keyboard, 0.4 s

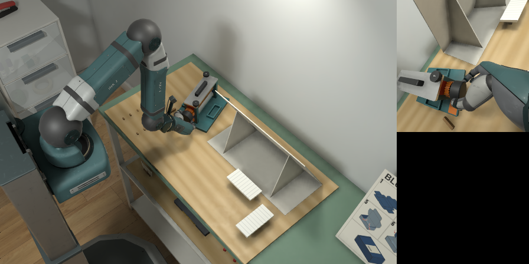R -80 1379 1161, 6 49 87, 72 58 -38, 27, tips 15 18 124, 15 75 125, 6 44 64. Base. Camera 1467, -2 78 62, 100 2 0

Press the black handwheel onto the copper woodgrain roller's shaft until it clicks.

> d5 w8 j1 x15 thumb 1 6 -3 index 1 -4 -2 middle 0 1 -1
